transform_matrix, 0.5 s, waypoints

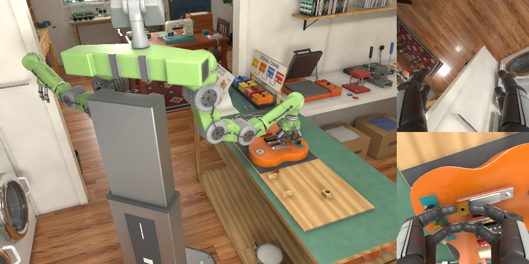R 485 -507 83, 12 6 -99, -41 91 0, 19, tips 18 -17 130, 18 18 130, -18 6 130, -18 -5 130. L 331 791 305, 49 23 -84, -87 19 -45, 126, tips 18 74 147, 18 -74 147, -18 -74 147, -18 74 147. Base. Camera -884 -552 966, 79 31 -52, 33 -94 -5
right matrix: -0.903 -0.411 0.122 0.485 -0.407 0.912 0.057 -0.507 -0.134 0.002 -0.991 0.083; gripper: 0.019; thumb: 0.018 -0.017 0.130; index: 0.018 0.018 0.130; middle: -0.018 0.006 0.130; ring: -0.018 -0.005 0.130
left matrix: -0.056 -0.870 0.490 0.331 -0.953 0.192 0.233 0.791 -0.297 -0.454 -0.840 0.305; gripper: 0.126; thumb: 0.018 0.074 0.147; index: 0.018 -0.074 0.147; middle: -0.018 -0.074 0.147; ring: -0.018 0.074 0.147
base: 0.000 0.000 0.000

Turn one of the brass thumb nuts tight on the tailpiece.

right matrix: -0.770 0.629 0.107 0.483 0.623 0.777 -0.088 -0.525 -0.138 -0.001 -0.990 0.082; gripper: 0.004; thumb: 0.018 -0.003 0.122; index: 0.018 -0.004 0.117; middle: -0.018 -0.014 0.116; ring: -0.018 0.014 0.116
left matrix: -0.053 -0.872 0.486 0.332 -0.955 0.186 0.230 0.791 -0.291 -0.452 -0.843 0.305
